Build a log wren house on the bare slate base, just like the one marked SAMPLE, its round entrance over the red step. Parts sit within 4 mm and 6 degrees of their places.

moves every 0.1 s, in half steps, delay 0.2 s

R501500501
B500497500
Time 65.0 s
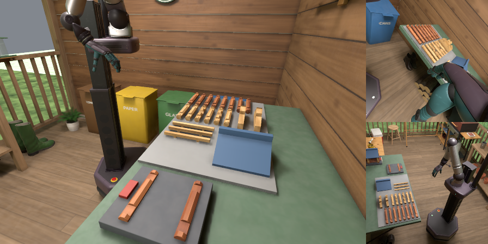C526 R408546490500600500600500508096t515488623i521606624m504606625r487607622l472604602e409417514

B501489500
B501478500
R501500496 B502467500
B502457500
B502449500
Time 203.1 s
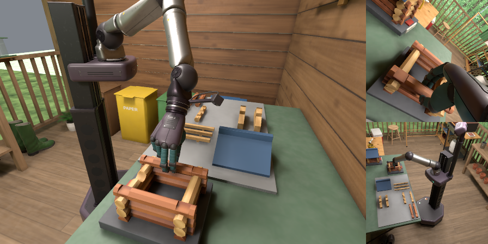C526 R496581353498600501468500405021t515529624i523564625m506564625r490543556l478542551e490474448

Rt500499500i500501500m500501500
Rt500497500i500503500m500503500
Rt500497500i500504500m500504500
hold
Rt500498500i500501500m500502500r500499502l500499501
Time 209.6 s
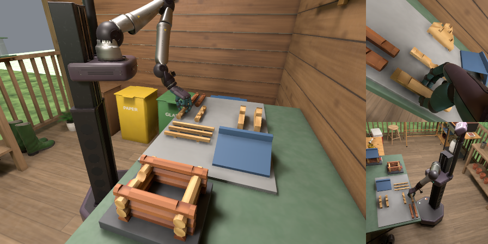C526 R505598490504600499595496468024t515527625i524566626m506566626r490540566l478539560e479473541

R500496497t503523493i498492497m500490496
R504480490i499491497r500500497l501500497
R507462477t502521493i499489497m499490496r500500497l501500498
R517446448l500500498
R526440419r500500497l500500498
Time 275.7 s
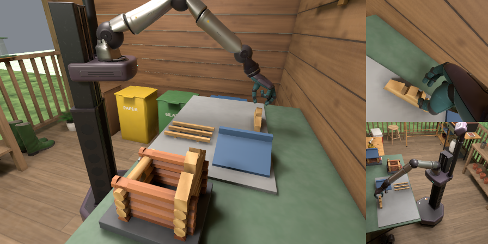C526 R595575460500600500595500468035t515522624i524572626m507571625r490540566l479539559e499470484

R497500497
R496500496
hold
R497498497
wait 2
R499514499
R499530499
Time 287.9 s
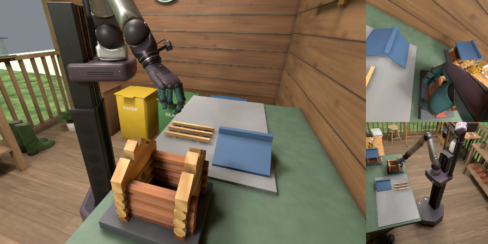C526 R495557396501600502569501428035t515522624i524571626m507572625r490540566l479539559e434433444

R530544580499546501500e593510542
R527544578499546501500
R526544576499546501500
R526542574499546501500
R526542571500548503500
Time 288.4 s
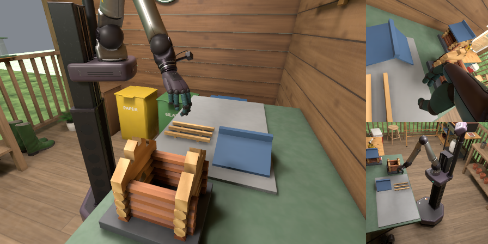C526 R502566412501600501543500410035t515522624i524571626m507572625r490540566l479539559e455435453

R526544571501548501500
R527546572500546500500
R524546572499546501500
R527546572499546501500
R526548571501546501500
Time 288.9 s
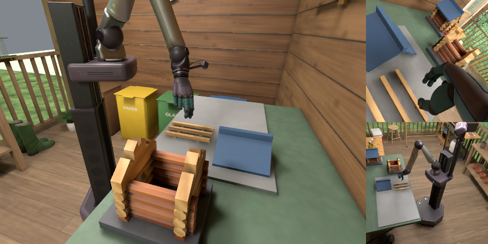C526 R508576427501600500508500400035t515522624i524571626m507572625r490540566l479539559e471444457

R526552574500544500500
R522550565500540500500
R519544554500532500500
R511532533500520500500
R504518517500510500500
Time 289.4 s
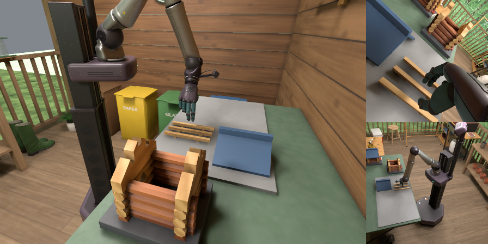C526 R514587443500600500475500403035t515522624i524571626m507572625r490540566l479539559e485456460

hold
hold
hold
hold
hold
R500498497
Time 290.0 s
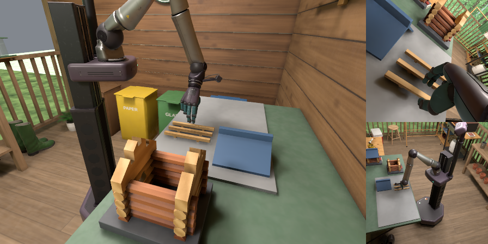C526 R515591446500600500468500405035t515522624i524571626m507572625r490540566l479539559e487459461

hold
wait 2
R499516499t500505500i500495500m500496501
R496534499
R497544500t500501500i500498500m499500500
R497540500t501506499i500496499m500497499r500500499
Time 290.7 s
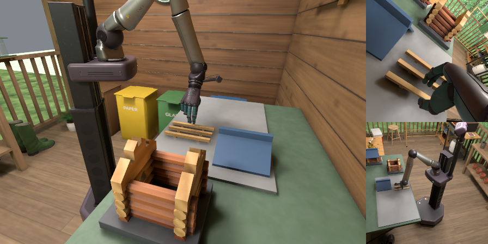C526 R515593446500600500468500405028t515525624i524568626m507569626r490540566l479539559e488461460

R499524499t500501500i500499500m500498500r500499500
R499510499m500498500r500499500
R497502500i500501500r500500501
Ri500501500
hold
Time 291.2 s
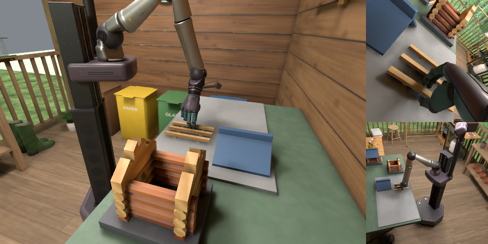C526 R515598446500600500468500405025t515527624i524567626m506567625r490540567l479539559e491465460

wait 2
Rt500505500i500494500m500495500
hold
Rt500505500i500494500m500495500
Rt500504500i500494500m500495500
Rt500504500i500494500m500495500
Rt500502500i500498500m500495500
Rt500503499i499497499m500499499r500500499
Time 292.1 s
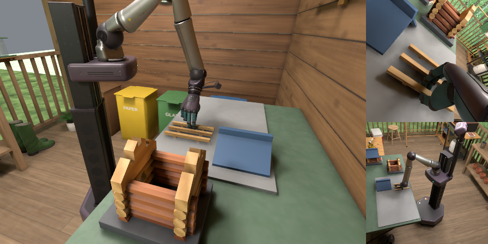C526 R515598446500600500468500405012t515533625i524559626m506560625r490540567l479539559e491465461

Rt501510497i499494498m500497498r500500498l500501499
Rt502517494i498491496m500494496r500500497l500500497
Rt502518494m500492497r500500497
R497490495i498490497m499492497r500500497l501500497
R495472488r500500497
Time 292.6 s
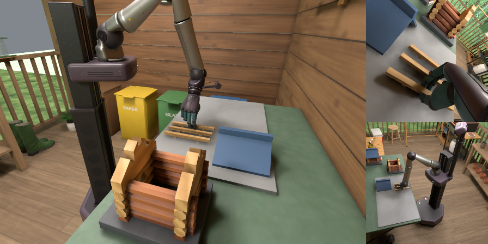C526 R515598446500600500468500405009t515534624i524558626m507559625r490540564l479539557e491465461

R491450468r500500497l501501498
R485434441r500500497l500500498
R478424419
R476422404r500501497l500500498
R474422397
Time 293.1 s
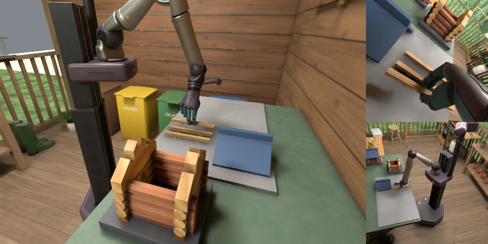C526 R513588437500600500468500405009t515534624i524557626m506558625r490540560l479539554e483456457

R474426391
R473430388r499501499l500501499
R472432387
R470434386
R470436386r500501499l500501499
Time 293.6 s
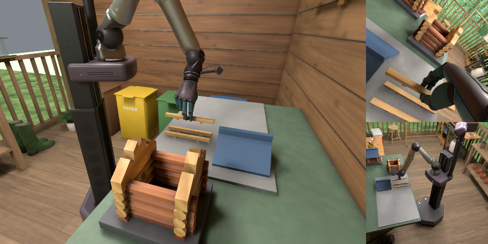C526 R508572413500600500468500405009t515534624i524557626m506558625r490541557l479540552e468445450

R470440386
R472442384
R470442383
R469444381
R470448380
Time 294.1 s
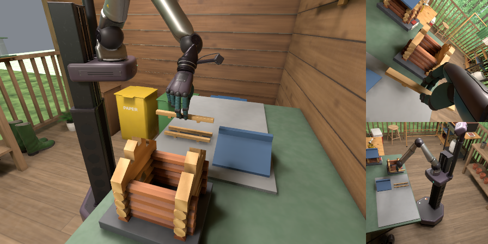C526 R502560390500600500468500405009t515534624i524557626m506558625r490542556l478541551e456441443

R469452379
R469456379
R467458377
R468464376
R468472376
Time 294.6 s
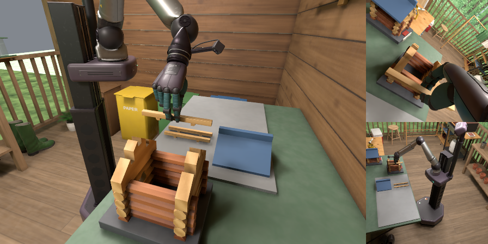C526 R496549363500600500468500405009t515534624i524557626m506558625r490542556l478541551e448444435

R470488377
R470510383
R476530407
R484544440
R491540474
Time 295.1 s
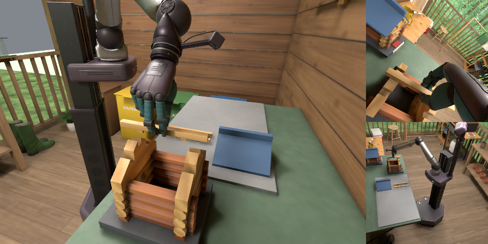C526 R489547335500600501468500405009t515534624i524557626m506558625r490542556l478541551e445455422

R497524492
hold
hold
hold
hold
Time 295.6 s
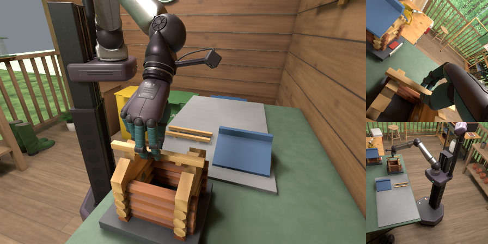C526 R488553329500600500468500405009t515534624i524557626m506558625r490542556l478541551e446460419

R497498503
R498498506
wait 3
R499500501497504500500
R497502500494506500500
R497506500494506500500
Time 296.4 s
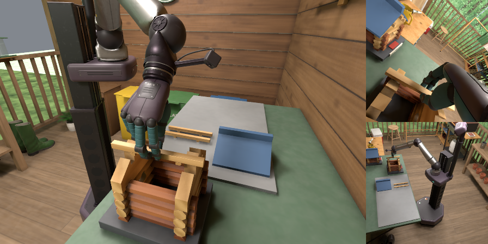C526 R488553330500600500468500405009t515534624i524557626m506558625r490542556l478541551e446459419

R497510500
R499514501
R499516504
R500514506
R501510508
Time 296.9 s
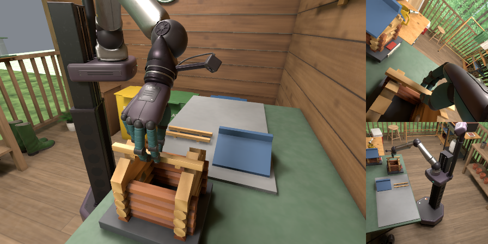C526 R488556329500600497465497406009t515534624i524557626m506558625r490542556l478541551e448460419

R499510507
R498510506
R497514503
R499514501
R497516500
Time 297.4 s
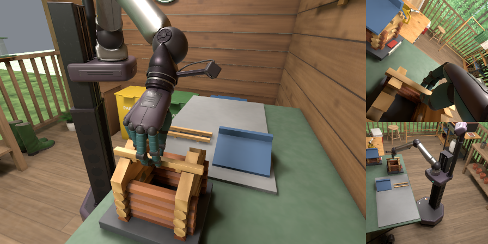C526 R488559330500600497465497406009t515534624i524557626m506558625r490542556l478541551e448461418

R497514500
R496510502
hold
hold
Rt502513496i498492497m500495498r500501500
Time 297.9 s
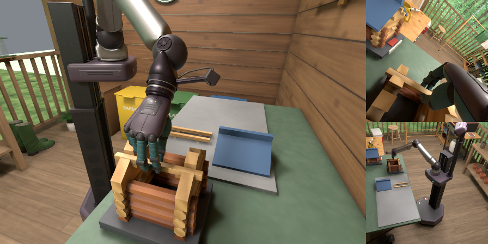C526 R488562330500600497465497406009t515534624i524557626m506558625r490542556l478541551e449463418

Rt500504499i499497499m500498499
Rt500499500i500501500m500501500r500499500
Rt500497500i500503500m500503500r500499500
Rt500495500i500505500m500505500
Rt500492500i500511499m500508500r500500503l500500503
R499498501t500496500i500508499m500506500r500499504l500499503
Ri500504500m500503500r500499507l501498506
R499494501l500499503
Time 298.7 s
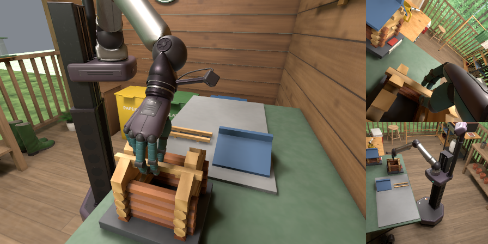C526 R488562330500600497465497406026t515526624i524567625m506566625r490541559l478541553e449463418

R499480501i500499500r500499504l500500503
R501462508r500500502l500500502
R506450535r500500502
R513450567
R520468598l500500501e510438555
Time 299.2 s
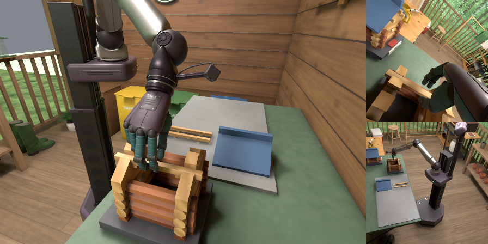C526 R489556333500600497465497406026t515526624i524567625m506567625r490540565l478540558e448459420

R522492613e519444557
R524512620503500500500e523456555
R524524623l501500501
R524530623
R524534623501498501500
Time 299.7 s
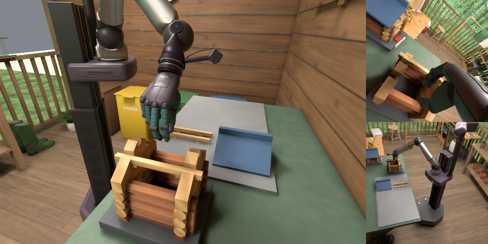C526 R494555355500600497465498406026t515526624i524567625m506567625r490540566l478540559e452448432

R524538620
R523540619
R524544618503498500500
R524546618
R523546616
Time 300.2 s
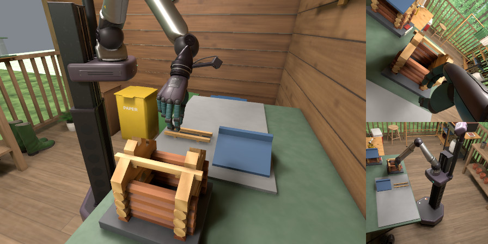C526 R500565384500600498467498406026t515526624i524567625m506567625r490540566l479540560e459445441

R523548616
R521550615501498501500
R521552615
R522552613
R522554613
